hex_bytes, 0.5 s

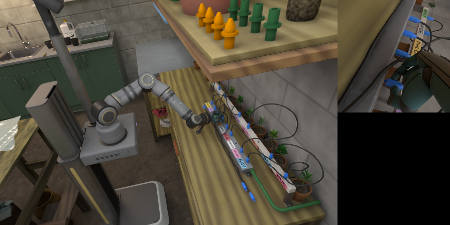R 215 773 904, 88 46 -9, 17 -12 98, 0, tips 7 30 89, 15 48 93, 6 37 53. Base. Camera 814, -8 60 80, 99 13 0

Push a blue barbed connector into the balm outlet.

7858397B3800800800FFF800800800800800800800800800800800800
